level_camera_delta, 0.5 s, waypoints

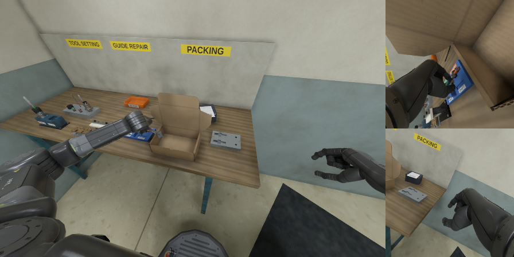R 387 359 211, -24 87 43, 15 -41 90, 19, tips 15 23 125, 15 70 126, 6 44 74, -10 40 66, -21 39 60. L -280 501 506, -50 86 13, -25 0 -97, 0, tips 15 -38 124, 16 -57 125, 7 -45 63, -11 -43 56, -22 -42 51. Base. Head 14 42. Camera 561, 0 69 73, 100 1 0

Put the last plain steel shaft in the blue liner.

R500500500500500500501t500500500i500500500m500500500r500500499l500500500 L500519499501500503500t501490497i502509497r500500500l500500500 B500500500 E501500
